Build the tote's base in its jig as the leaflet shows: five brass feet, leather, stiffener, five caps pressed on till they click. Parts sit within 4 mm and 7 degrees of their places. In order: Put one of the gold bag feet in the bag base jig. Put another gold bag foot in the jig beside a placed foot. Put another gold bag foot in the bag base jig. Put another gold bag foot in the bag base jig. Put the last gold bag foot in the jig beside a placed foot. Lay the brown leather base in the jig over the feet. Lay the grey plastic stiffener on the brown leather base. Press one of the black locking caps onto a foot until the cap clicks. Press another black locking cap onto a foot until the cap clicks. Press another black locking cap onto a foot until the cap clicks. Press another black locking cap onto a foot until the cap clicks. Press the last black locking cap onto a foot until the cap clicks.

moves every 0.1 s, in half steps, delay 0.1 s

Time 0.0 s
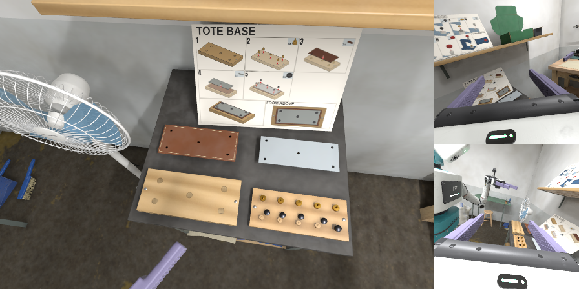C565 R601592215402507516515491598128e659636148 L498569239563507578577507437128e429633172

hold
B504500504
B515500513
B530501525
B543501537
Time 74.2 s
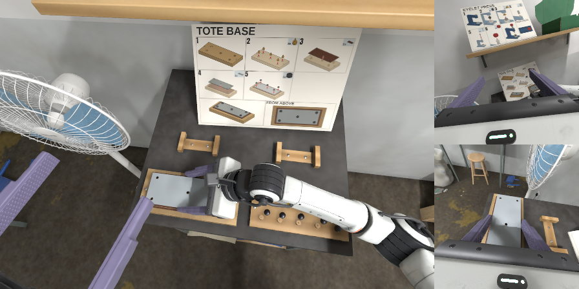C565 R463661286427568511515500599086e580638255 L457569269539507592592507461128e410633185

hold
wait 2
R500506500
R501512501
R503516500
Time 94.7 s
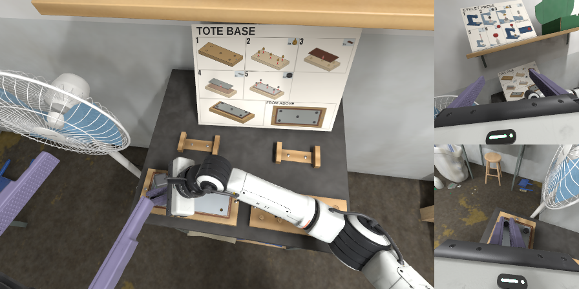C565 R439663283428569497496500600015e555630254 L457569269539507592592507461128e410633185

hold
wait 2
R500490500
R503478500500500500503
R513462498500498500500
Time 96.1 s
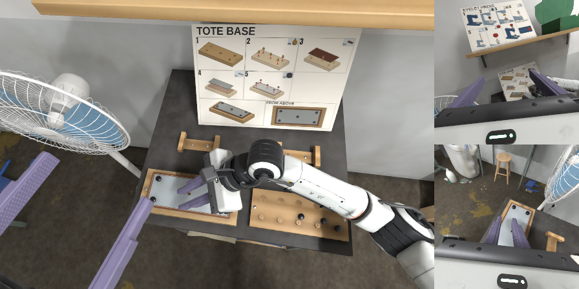C565 R467652279429570488483499599028e579632259 L457569269539507592592507461128e410633185

R607498485500486497500
R606500484499486499500
R604502485499486499500
R606504487499488499500e577502474
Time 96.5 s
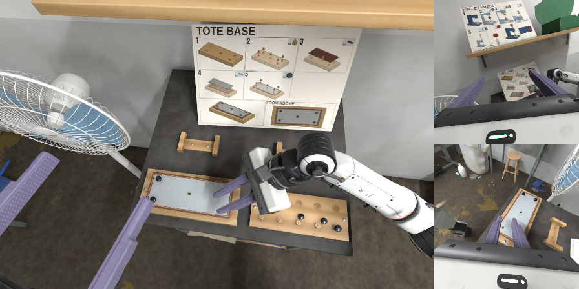C565 R490651276432571482474499597028e598633257 L457569269539507592592507461128e410633185

R606506487499488499500
R607506485499486499500
R606508487499486499500
R604512485499486499500
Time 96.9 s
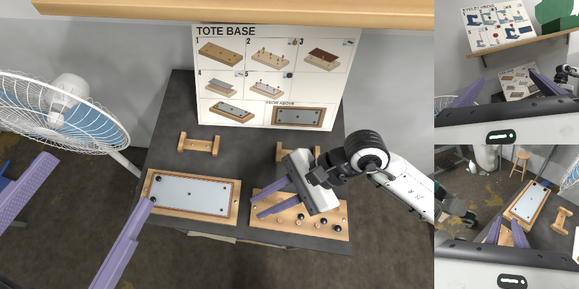C565 R510652274433571477467499594028e616632250 L457569269539507592592507461128e410633185

R600518487500486497500
R582532489500488497500
R561546491499488499500
R535556495
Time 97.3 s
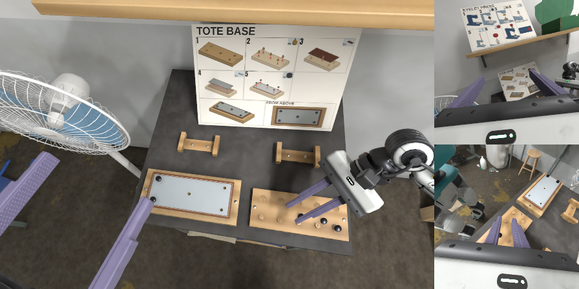C565 R534656271437572471457499590028e630628242 L457569269539507592592507461128e410633185

R514556500500496500500
R503544500
R500528500
R500512500
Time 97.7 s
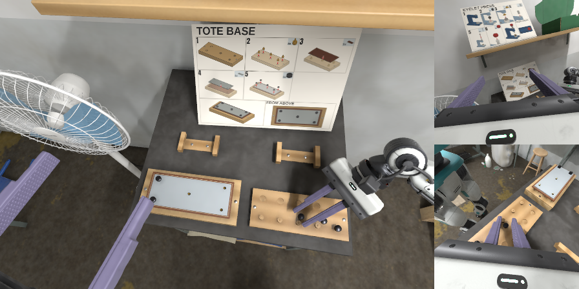C565 R539667270438572468453499588028e632630238 L457569269539507592592507461128e410633185

hold
hold
R500500500
hold
hold
R500500500500500500472
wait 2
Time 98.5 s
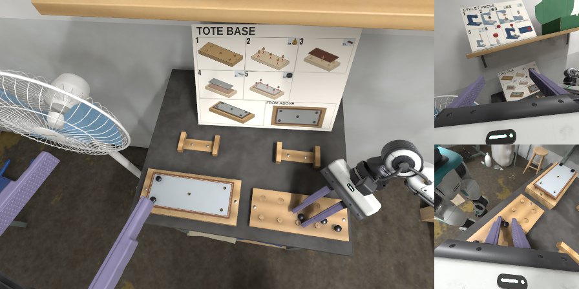C565 R539669270438572468453499588028e632631238 L457569269539507592592507461128e410633185

hold
hold
hold
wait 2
R500490500
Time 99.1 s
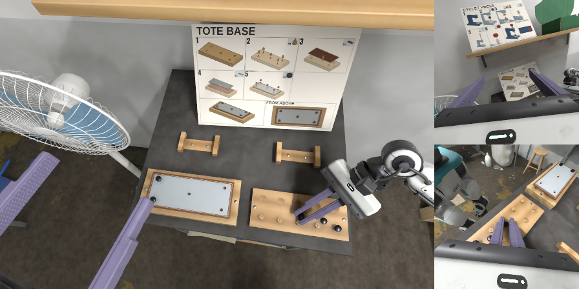C565 R539669270438572468453499588015e632631238 L457569269539507592592507461128e410633185

R497476500
R489456503500504500500
R476442505500508500500
R452444510500514500500
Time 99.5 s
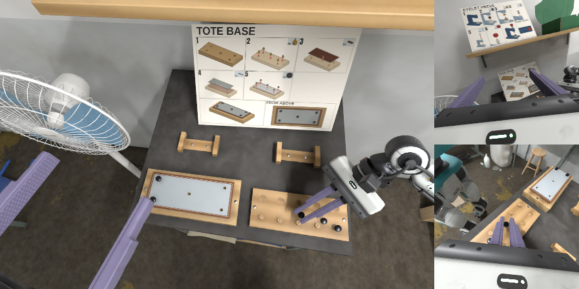C565 R537662271438572469455499589015e632630239 L457569269539507592592507461128e410633185

R428454515500516500500
R413472520500518500500
R404486523500520500500
R402494523501520501500
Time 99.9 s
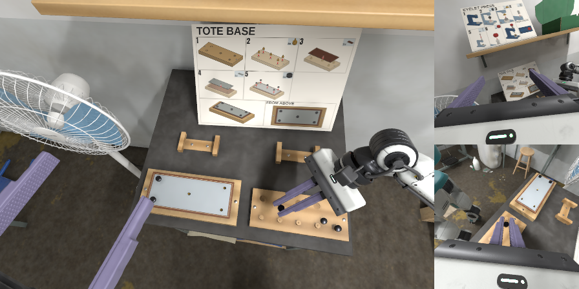C565 R521653274435572477466500594015e623630247 L457569269539507592592507461128e410633185

R403496521501520501500
R403500521501520501500
R402502523501520501500
R402502523500520500500e421512519
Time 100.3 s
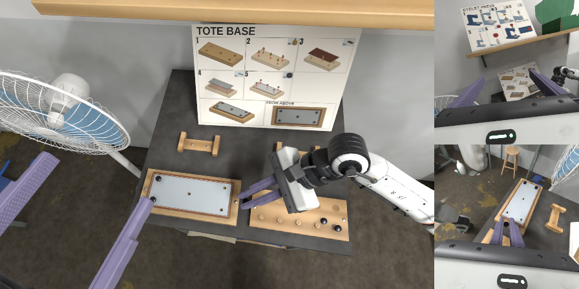C565 R499653278432572486480500598015e608632254 L457569269539507592592507461128e410633185

R404504523500520500500
R404508523501520501500
R404510523501520501500
R413522520501520501500
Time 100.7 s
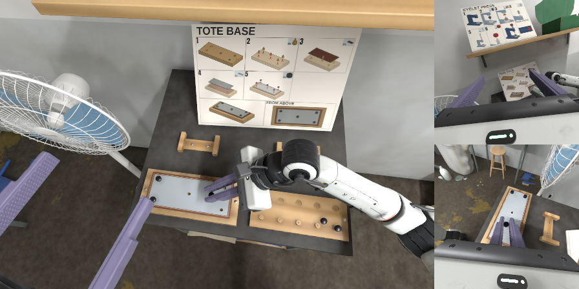C565 R478654283431572496494500600015e590634258 L457569269539507592592507461128e410633186

R427534516501518501500
R452532513501512501500
R476526508501508501500
R492516503
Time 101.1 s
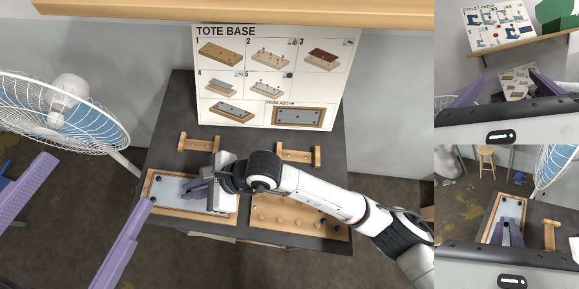C565 R465659286431572503504500600015e577634257 L457569269539507592592507461128e410633186

R499506501
hold
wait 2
R501506501
R501512501
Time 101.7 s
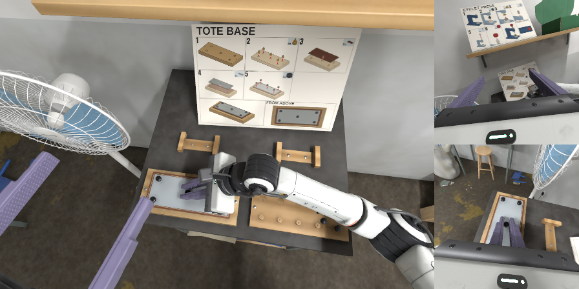C565 R463661286430572505506499600015e577635257 L457569269539507592592507461128e410633185

R500516500
R500514500
R500510500
hold
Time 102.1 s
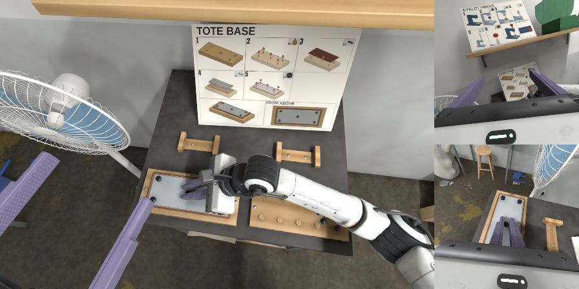C565 R463663287430571505506499600015e577636256 L457569269539507592592507461128e410633185

hold
hold
R501518499
R501524499
R503530500498500496500
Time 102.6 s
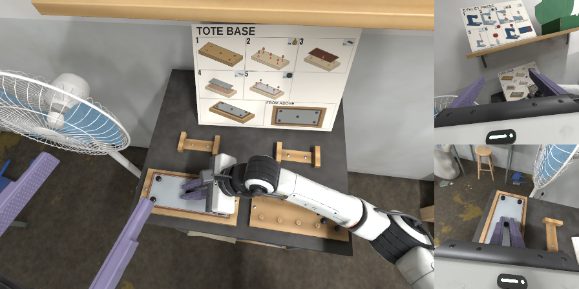C565 R463663287430571505506499600015e577636256 L457569269539507592592507461128e410633185

R503534500
hold
R503526500
R503516500
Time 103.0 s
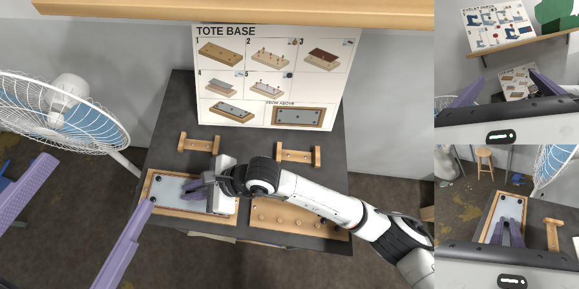C565 R463664287429570505506499600015e578637256 L457569269539507592592507461128e410633185

R503506500
R501500499
R500496500
R500494500
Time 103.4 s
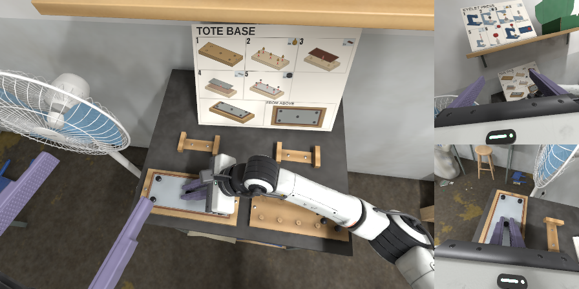C565 R463664287430572505506500600015e577636256 L457569269539507592592507461128e410633185

hold
hold
hold
hold
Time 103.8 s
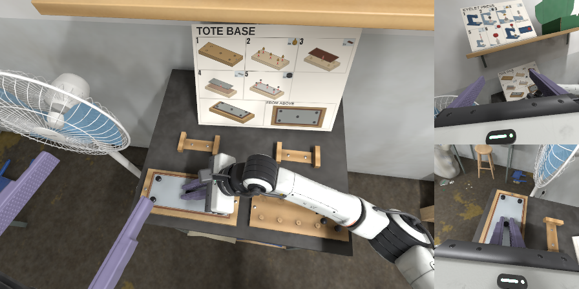C565 R463663287431572505506500600015e577636257 L457569269539507592592507461128e410633186

hold
hold
R500502500
R500504500500500500510
hold
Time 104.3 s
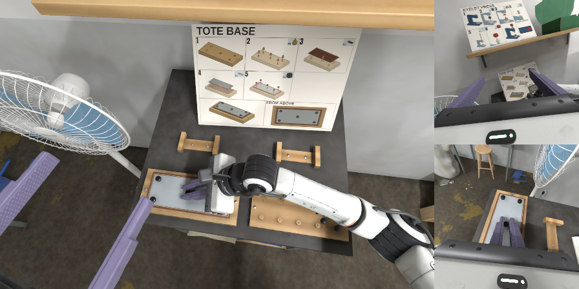C565 R463663287431572505506500600015e577636256 L457569269539507592592507461128e410633186

R500502500
hold
hold
hold
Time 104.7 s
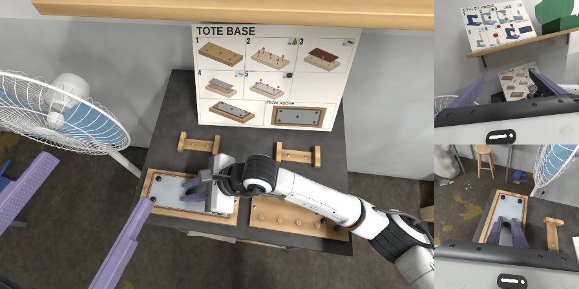C565 R463663287431572505506500600025e577636256 L457569269539507592592507461128e410633185

hold
R501490499
R503478500500500500503
R510464498
R521454495
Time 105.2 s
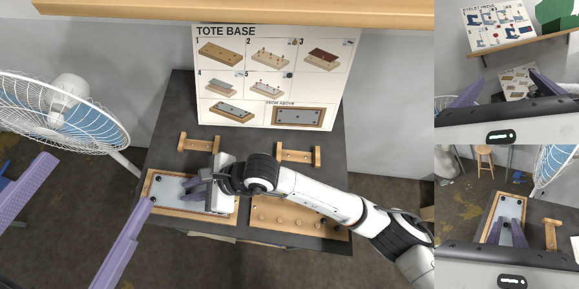C565 R464660286431572505506500600025e577635257 L457569269539507592592507461128e410633185

R546462492e535496503
R570476487499498499500e556506495
R583488482
R590492480
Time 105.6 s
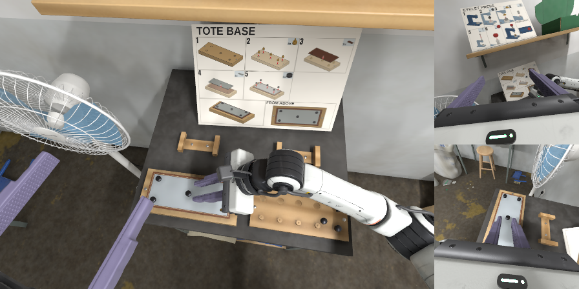C565 R476653284431572504506500600028e585634258 L457569269539507592592507461128e410633185

R594496479500496497500
R594496479
R593498480
R594498482499498499500
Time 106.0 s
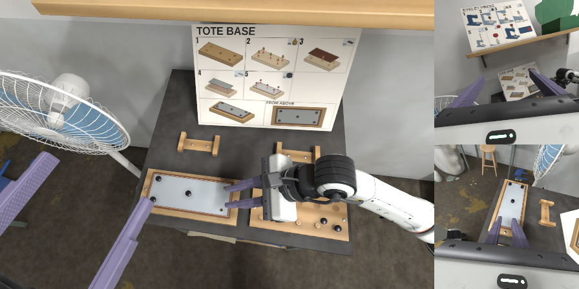C565 R494652280432573504505499600028e603634254 L457569269539507592592507461128e410633185

R596500480499496499500
R594502479
R593502480499498499500
R593504480
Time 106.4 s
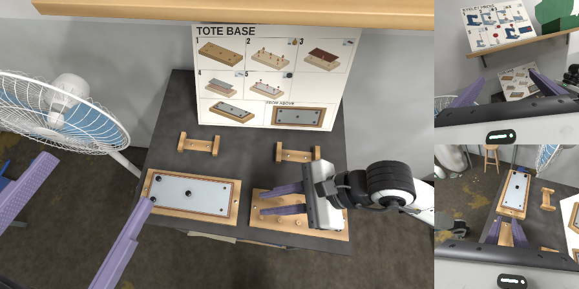C565 R517652276432573503503499600028e623631246 L457569269539507592592507461128e410633185

R594506479499496499500
R594506479
R593510480499498499500
R589516482499498499500e567410434
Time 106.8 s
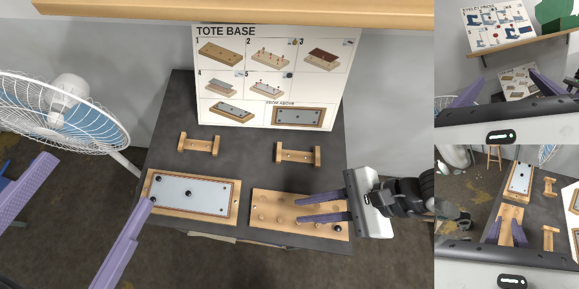C565 R538653271432574501502500600028e643620232 L457569269539507592592507461128e410633185

R572530485500498497500e548404452
R552544489500498497500e527410474
R531554493499498499500
R514556497
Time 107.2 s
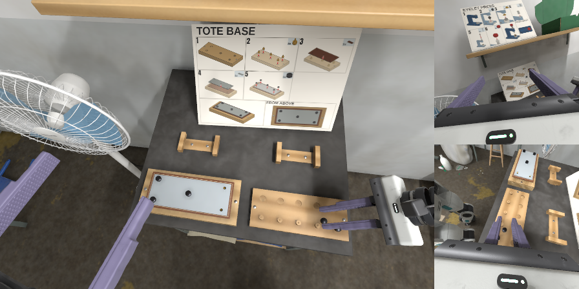C565 R551659269433575501501500600028e654600222 L457569269539507592592507461128e410633186

R504544498
R500526500
R500512500
R500504500
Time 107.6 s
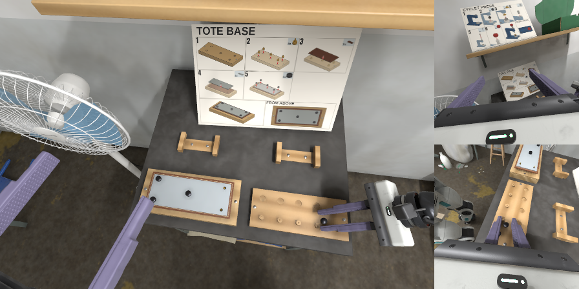C565 R552668268433575500500500600028e654603221 L457569269539507592592507461128e410633185

hold
hold
hold
R500500500500500500472
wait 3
